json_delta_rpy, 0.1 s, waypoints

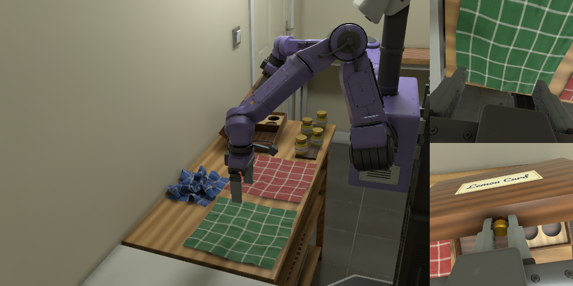R 555 -383 1032, 50 3 -86, 6 -100 0, 20. L 407 319 974, 0 0 -100, 0 -100 0, 94. Base. Camera 63 1287 1642, 36 -82 -45, -93 -37 -7

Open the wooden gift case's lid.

{"right": {"position": {"x": 21.3, "y": 2.1, "z": 15.3}, "rotation": {"roll": 0.1, "pitch": 0.1, "yaw": -0.3}, "grip": 0.14}, "left": {"position": {"x": -0.8, "y": 0.5, "z": 0.1}, "rotation": {"roll": -0.1, "pitch": 0.0, "yaw": 0.0}}, "base": {"forward": -0.2, "left": 0.0, "turn_left": 0.0}}
